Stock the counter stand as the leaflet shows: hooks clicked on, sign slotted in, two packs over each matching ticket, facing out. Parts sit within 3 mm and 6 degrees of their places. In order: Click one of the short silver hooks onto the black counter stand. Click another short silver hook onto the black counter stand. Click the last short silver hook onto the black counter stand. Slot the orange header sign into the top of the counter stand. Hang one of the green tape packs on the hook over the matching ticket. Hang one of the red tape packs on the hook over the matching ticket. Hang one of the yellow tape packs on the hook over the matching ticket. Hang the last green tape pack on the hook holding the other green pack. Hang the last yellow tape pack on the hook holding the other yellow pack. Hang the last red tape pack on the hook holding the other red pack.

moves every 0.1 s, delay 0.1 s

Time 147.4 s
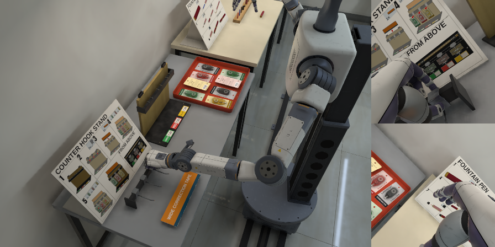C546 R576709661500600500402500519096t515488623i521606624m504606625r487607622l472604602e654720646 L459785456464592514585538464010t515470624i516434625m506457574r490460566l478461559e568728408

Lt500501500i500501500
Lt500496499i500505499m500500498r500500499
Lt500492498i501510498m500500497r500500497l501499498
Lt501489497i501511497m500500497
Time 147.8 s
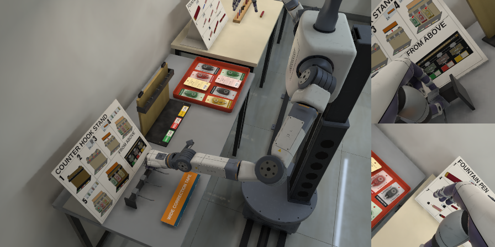C546 R576709661500600500402500519096t515488623i521606624m504606625r487607622l472604602e654720646 L459785456464592514585538464009t515469624i515435625m506456574r490460566l478461559e568728408

Lm500500497r500500497l501499497
L500500500i502510497m500500497r500500497
Lm500500497r500500497l500500498
Lm500500497r500500497l500500498
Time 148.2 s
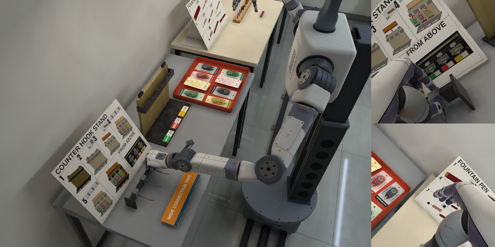C546 R576709661500600500402500519096t515488623i521606624m504606625r487607622l472604602e654720646 L459785456465592514585538464007t515468624i516436625m506456570r490460562l479460556e568728408

Lm500500497r500500497l500500498
hold
Lm500500497r500499497l500499498
hold
Lm500500497l500499498
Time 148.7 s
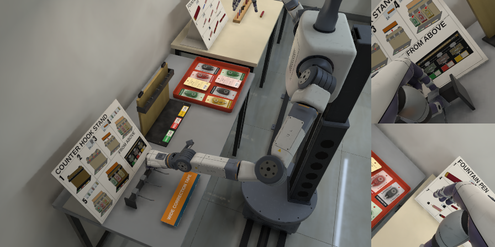C546 R576709661500600500402500519096t515488623i521606624m504606625r487607622l472604602e654720646 L459785456465592514585538464007t515468624i516436625m506456565r490459558l478459553e568728408

L500500501
Lm500499498r499499499l500499499
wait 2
L500495501r500499499
L500489501
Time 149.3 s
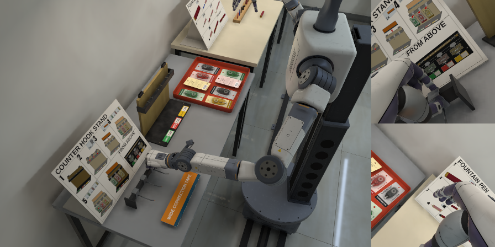C546 R576709661500600500402500519096t515488623i521606624m504606625r487607622l472604602e654720646 L459785456465592514585538464007t515468624i516436625m506455563r490458557l478458551e568728408

L500479502
L501470504
L503463513e501493494
L506459525
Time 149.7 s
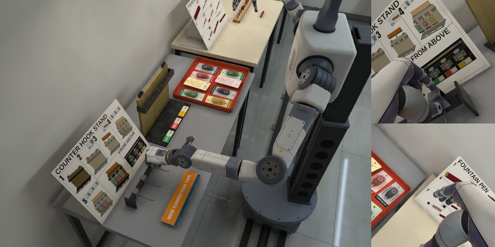C546 R576709661500600500402500519096t515488623i521606624m504606625r487607622l472604602e654720646 L459776457465592514585538464008t515468624i516437625m506455563r490458556l478458551e569726406

L509460539
L512462549
L514465554501500501500
L515467557
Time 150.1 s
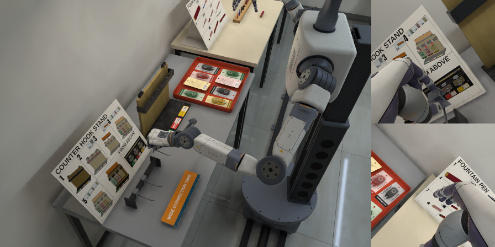C546 R576709661500600500402500519096t515488623i521606624m504606625r487607622l472604602e654720646 L463761473464592514585538464007t515468624i516437625m506455563r490458556l478458551e567729410

L514470558
L514471560
L514473561
L514474561e477509540
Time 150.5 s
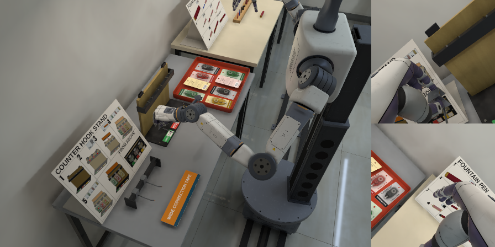C546 R576709661500600500402500519096t515488623i521606624m504606625r487607622l472604602e654720646 L468750495463592515585540465007t515468624i516437625m506455563r490458556l478458551e561736423

L514475562
L513475562
L513477562
L512479562
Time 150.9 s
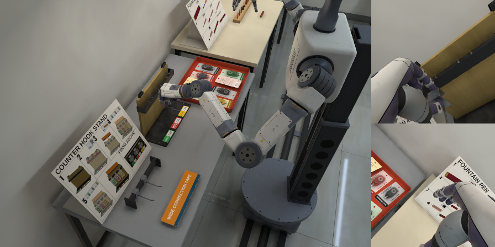C546 R576709661500600500402500519096t515488623i521606624m504606625r487607622l472604602e654720646 L473740519463592515585540465007t515468624i516437625m506455563r490458556l478458551e552738441

L511481564
L509484564500500501500
L505489562e488492552
L502495557501500501500t502489497i501508498r500499500e491491547
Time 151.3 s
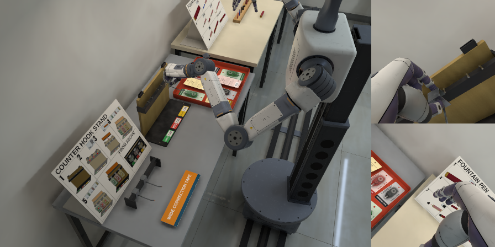C546 R576709661500600500402500519096t515488623i521606624m504606625r487607622l472604602e654720646 L477733544463592515585540465007t515468624i516437625m506455563r490458556l478458551e546737463

L498500543
L496504529
L497503514
hold
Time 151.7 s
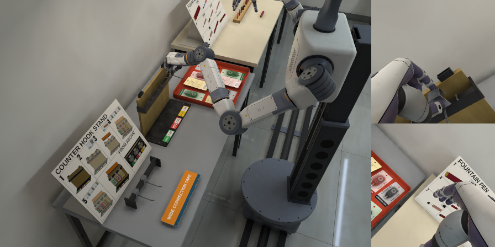C546 R576709661500600500402500519096t515488623i521606624m504606625r487607622l472604602e654720646 L476733559463591516584540465007t516468624i516436625m506455563r490457556l478458551e544734474

L500500500
hold
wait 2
L500503500
L499506500499500500500
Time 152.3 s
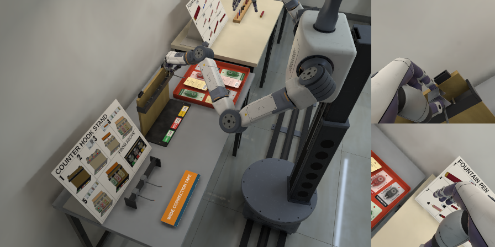C546 R576709661500600500402500519096t515488623i521606624m504606625r487607622l472604602e654720646 L476733560463591516584541465007t516468624i516436625m506455563r490457556l478458551e545734474

L499511500
L498512500499501500500
L497511501
L494507502
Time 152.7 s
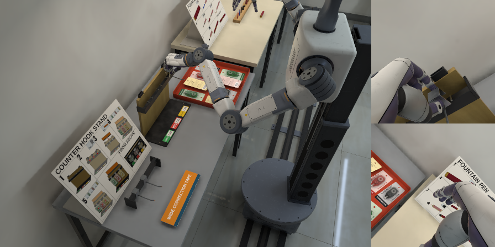C546 R576709661500600500402500519096t515488623i521606624m504606625r487607622l472604602e654720646 L475737560463592515584540464007t516468624i516436625m506455563r490457556l478458551e546736473

L494505503
L494504503
L495507502
L496510501
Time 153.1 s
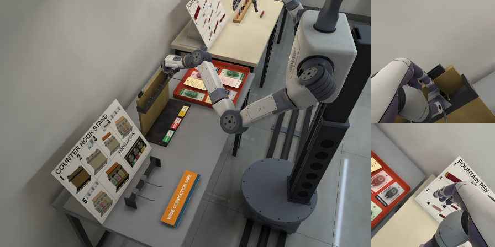C546 R576709661500600500402500519096t515488623i521606624m504606625r487607622l472604602e654720646 L474739560463592515584540464008t516468624i516437625m506455563r490457556l478458551e545735474

L498514500
L498517499
L498515500
L499512499
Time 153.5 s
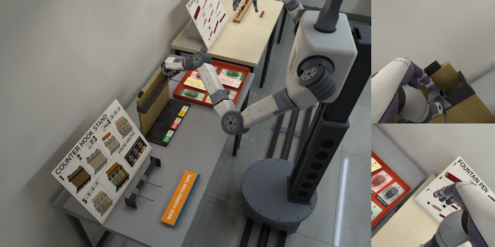C546 R576709661500600500402500519096t515488623i521606624m504606625r487607622l472604602e654720646 L474743560463591515584540464008t516469624i516437625m506455563r490457556l478458551e547737473

hold
hold
Lt500490497
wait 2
L498504500t501481493i502519493m500500501r500500501
L498505500t503469486i505531486l501501501
L498507500t504464482i507535482
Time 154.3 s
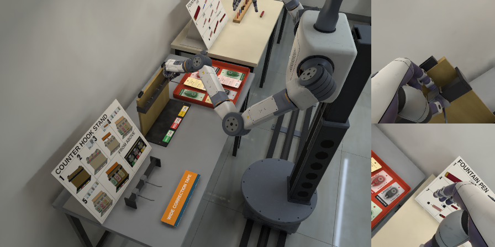C546 R576709661500600500402500519096t515488623i521606624m504606625r487607622l472604602e654720646 L475745560462591516584541464006t516467623i515436625m506455563r490457557l478458551e548738473

L498510499i507536482r500500499l501500500
L498514500i507536481l500499499
L497517500m500500499
L497517500
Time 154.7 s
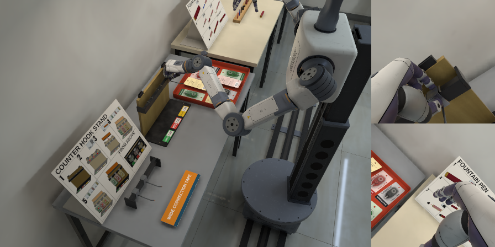C546 R577709660500600500402500519096t515488623i521606624m504606625r487607622l472604602e654720646 L475745560462591516584541464004t515464622i515436625m506455563r490457556l478458551e548738473

hold
L496510500
L496504500
L496499500
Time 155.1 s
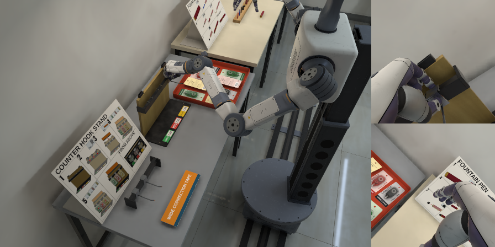C546 R577709660500600500402500519096t515488623i521606624m504606625r487607622l472604602e654720646 L475746560462591516584541464004t515463622i515435625m507455562r490457556l478458551e548738473

L496496500e496496499
L497496500e496496498
hold
Lt504467484i506535483
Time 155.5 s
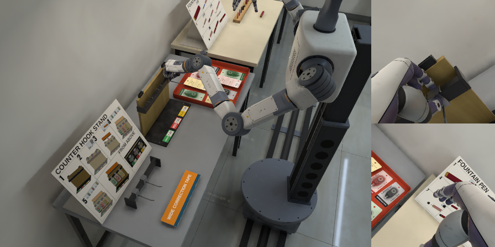C546 R576709661500600500402500519096t515488623i521606624m504606625r487607622l472604602e654720646 L475745560464592515584539464005t516465623i516436625m507455562r490457556l478458551e547737473

hold
Lt504468485i506533484
Lt503469485
Lt503470486i505531486
L499499499t501484494i502517494
L500500499t501500500i501500500
L500500498t500502500i500498500
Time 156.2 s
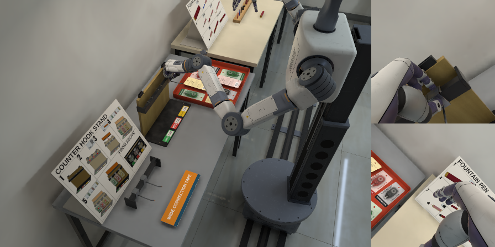C546 R576709661500600500402500519096t515488623i521606624m504606625r487607622l472604602e654720646 L475745560463592515584540464006t516466623i515435625m507455562r490457556l478458551e547738473

L501499498t500503500i501497500
L501494499
L500486499
L501478495501500500500t500502500i500499500
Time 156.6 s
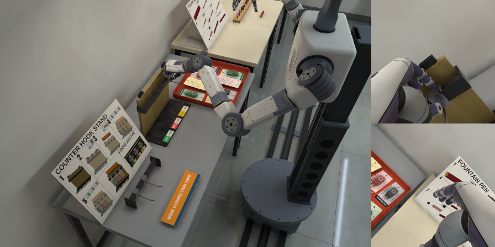C546 R576709661500600500402500519096t515488623i521606624m504606625r487607622l472604602e654720646 L475743560463592515584540464010t516469623i516433625m507455562r490457556l478458551e547737472

L504475487501501497500t500501500i500498500
L506480471501501495500t500506501i500496500m500501505r500500503l500500502e494495476
L505486453502502493500i499499500m500502507r500501504l501502505e495495457
L503496438502502492500t499505501m500502508r500504505l501503505e501498443
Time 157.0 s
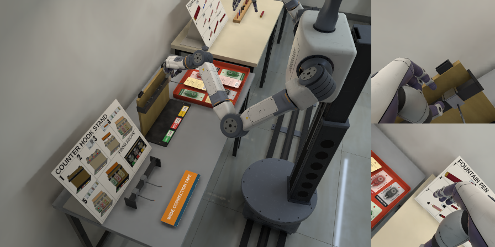C546 R576709661500600500402500519096t515488623i521606624m504606625r487607622l472604602e654720646 L477735550468593517586537463015t516473624i516430625m507457566r490457558l478458553e545735464

L501503429502501493500m500500506r500502505l501502505e509500438
L498509426501501495500m500499504r500500504l500500503e516501436
L494513427501501497500m500499503r500499503l500500502e520499437
L491516429501501497500r500500502l500500502
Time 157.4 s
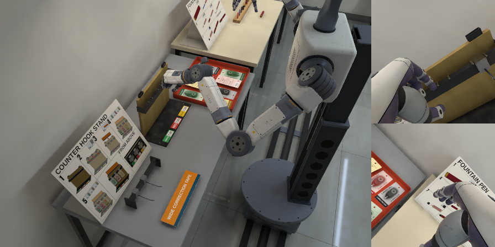C546 R576709661500600500402500519096t515488623i521606624m504606625r487607622l472604602e654720646 L477738523474595520587532463017t515475624i515431626m507457573r490459564l479460558e550735440

L489518429m500500502r500500502
L487519430r500500502
L485521431r500500501
L483524432
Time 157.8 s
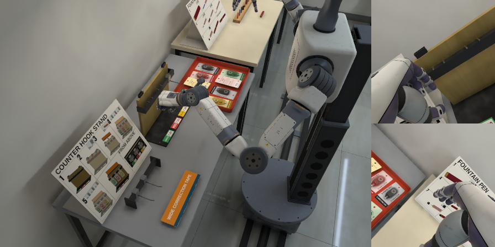C546 R576709661500600500402500519096t515488623i521606624m504606625r487607622l472604602e654720646 L472745496476595521588530463017t515475624i515431626m507457574r490459566l479460559e560732420

L482526433
L481528435499499501500
L479529436
L478532437499499502500
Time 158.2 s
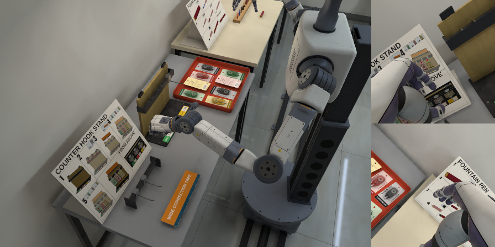C546 R576709661500600500402500519096t515488623i521606624m504606625r487607622l472604602e654720646 L465756470475595520588530463017t515475624i515431626m507457574r490459566l479460559e567727408

L476533439499499503500
L476537442498498504500
L476538448498498506500
L480536458497498506500
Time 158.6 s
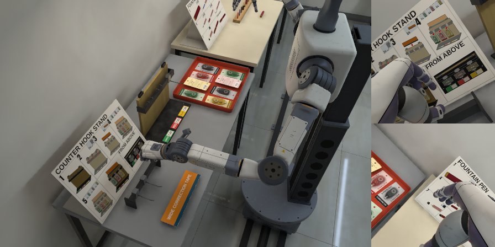C546 R576709661500600500402500519096t515488623i521606624m504606625r487607622l472604602e654720646 L456769448470594518587534464017t515475624i515431626m507457574r490459566l479460559e568725406

L486528472497498506500
L492518484498498505500
L497508493
hold
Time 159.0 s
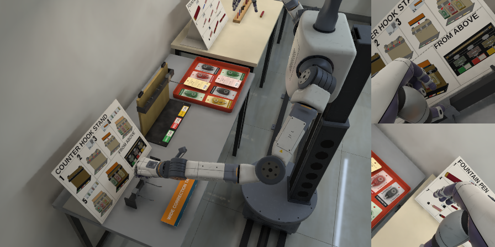C546 R576709661500600500402500519096t515488623i521606624m504606625r487607622l472604602e654720646 L451777439464592515585539465017t515475624i515431626m507457574r490459566l479460559e568728408

hold
hold
L500505501
L500510502500501500500
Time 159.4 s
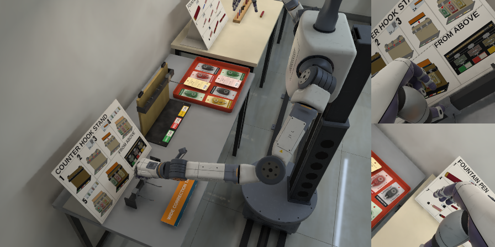C546 R576709661500600500402500519096t515488623i521606624m504606625r487607622l472604602e654720646 L451777439464592515585539465017t515475624i515431626m507457574r490459566l479460559e568728408

L500516502500501499500
L500516501
L500515501
L500510500
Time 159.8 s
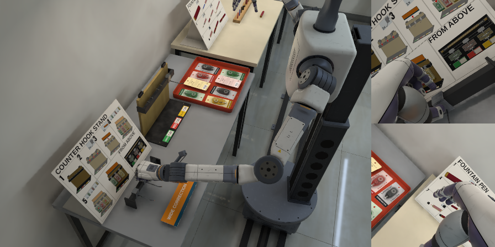C546 R576709661500600500402500519096t515488623i521606624m504606625r487607622l472604602e654720646 L452783440465592515585538464017t515475624i515431626m507457574r490459566l479460559e567730411

L500506500
L500502500
hold
Lt500496500i500505500
hold
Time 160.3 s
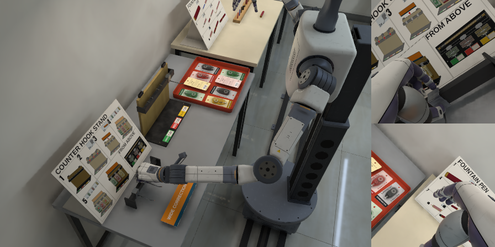C546 R576709661500600500402500519096t515488623i521606624m504606625r487607622l472604602e654720646 L452785440465592515585538464017t515475624i515431626m507457574r490459566l479460559e567731412

Lt500496500i500506500
Lt500496500i500506500
L500500500t500496500
Lt500501500i500502499
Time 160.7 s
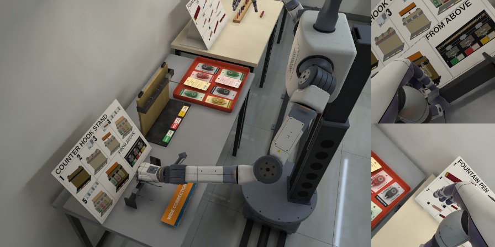C546 R576709661500600500402500519096t515488623i521606624m504606625r487607622l472604602e654720646 L452785440465592515585538464010t515471624i515437626m507457574r490459566l479460559e567731412

Lt500496499i501506498m500500499
Lt501492498i502510497m500500497r500500497l500500498
Lt501488497i502512497
Lt501489497m500500497l501500497
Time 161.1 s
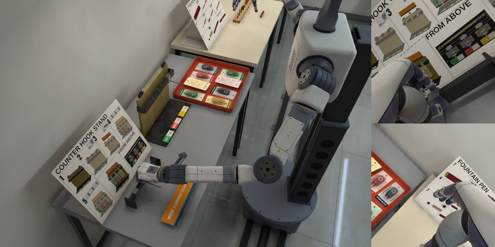C546 R576709661500600500402500519096t515488623i521606624m504606625r487607622l472604602e654720646 L451785440465592515585538464008t515470624i516438625m507456573r490459564l479460558e567731412

Lt501489497i502512497m500500497r500500497
Li502512496m500500497l501499498
Lm500500497r500500497l500500498
Lm500500497r500500497l500500498
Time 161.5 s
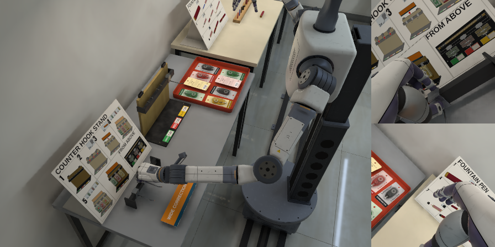C546 R576709661500600500402500519096t515488623i521606624m504606625r487607622l472604602e654720646 L451785440465592515585538464007t515470624i516439626m507456569r490459561l479460556e567731412

hold
Lt501489497m500500497r500499497l500499498
L500497500
L500493500m500500497l500499498
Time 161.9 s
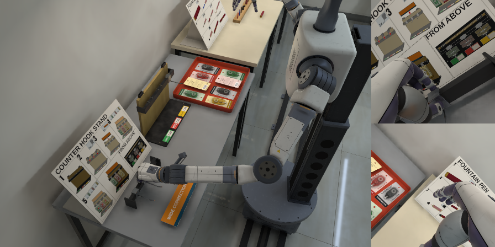C546 R576709661500600500402500519096t515488623i521606624m504606625r487607622l472604602e654720646 L451785440465593515585538464008t515470624i516438626m507456565r490459558l479459553e567731412

L501485501m500499498r499499498l500499498
L502475502500501501500
L504467507
L508462515499502501500
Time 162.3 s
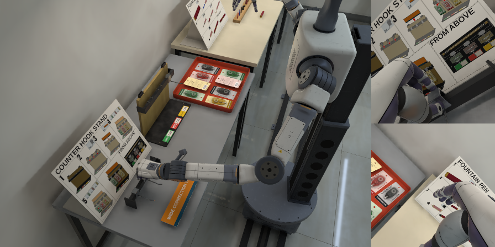C546 R576709661500600500402500519096t515488623i521606624m504606625r487607622l472604602e654720646 L452777441464592515585539464008t515470624i516439625m507455563r490458556l478458551e568728408

L513461527
L519462539500502500500
L521463547500502500500
L522465552
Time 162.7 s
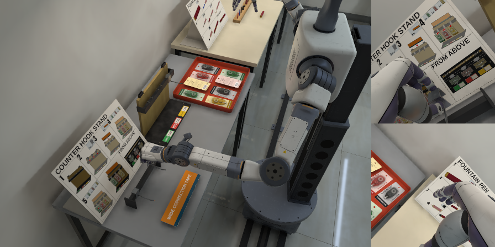C546 R576709661500600500402500519096t515488623i521606624m504606625r487607622l472604602e654720646 L458762454464592515584539461008t515470624i516439625m507455563r490458556l478458551e571725404

L520468554500501501500
L519470556
L517472557
L516472559t502488497i501510497m500500499r500499500
